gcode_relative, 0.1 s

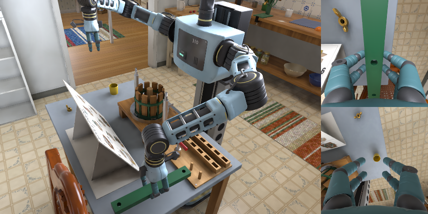R 453 -349 291, 0 0 -100, -26 -97 0, 38, tips 19 -27 131, 19 27 131, -19 26 131, -19 -26 131. L 550 369 66, 1 1 -100, 4 100 1, 31, tips 19 23 130, 19 -25 131, -19 -25 131, -19 23 131. Base. Camera 807 749 734, -47 -66 -59, -83 56 4

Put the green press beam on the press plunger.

T1 G91 G1 X0.0 Y0.0 Z0.0 A0.0 B0.0 C0.0 S37.3
T2 G91 G1 X-17.0 Y-4.6 Z20.5 A0.0 B0.1 C-2.7 S16.5
T2 M100 (ring) 0.0 1.0 0.0
